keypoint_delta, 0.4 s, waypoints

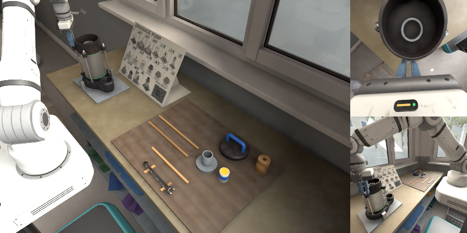R -512 568 1150, -1 100 1, 13 1 -99, 12. Base. Camera 809, 0 68 73, 100 1 0

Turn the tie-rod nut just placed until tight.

R500500504528501503475501495 B500500500
